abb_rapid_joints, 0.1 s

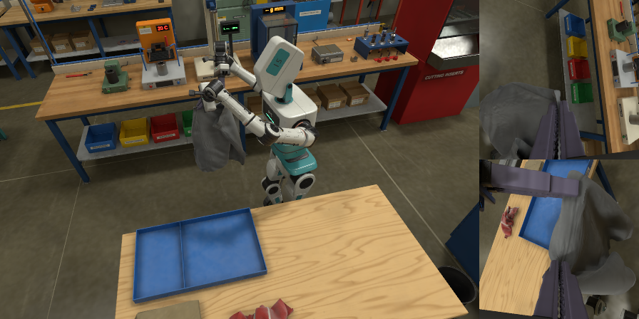R joints 125 38 -68 92 -56 91 -108, 399 -58 544, 23 57 -79, 7 -82 -57, 4. L joints 120 16 -75 58 122 -83 55, 525 -45 544, 18 -67 -72, -6 -74 67, 4. Torso joints 397. Base. Camera 750 1193 1386, -23 -67 -70, -93 36 -4
T_ROB_R: MoveAbsJ [125.0,37.9,-68.3,91.6,-56.1,90.6,-108.3], vmax, fine, tool0;
T_ROB_R: g_MoveTo 3.7;
T_ROB_L: MoveAbsJ [120.3,15.9,-75.1,58.2,122.3,-83.0,55.4], vmax, fine, tool0;
T_ROB_L: g_MoveTo 4.4;
Set_torso [396.8];
Set_base [0.0,0.0,0.0];

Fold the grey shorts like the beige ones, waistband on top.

T_ROB_R: MoveAbsJ [125.2,37.7,-68.4,91.4,-56.0,90.7,-108.1], vmax, fine, tool0;
T_ROB_R: g_MoveTo 0.0;
T_ROB_L: MoveAbsJ [120.2,16.3,-75.0,58.6,122.3,-82.9,55.4], vmax, fine, tool0;
T_ROB_L: g_MoveTo 3.2;
Set_base [0.0,0.0,-1.1];
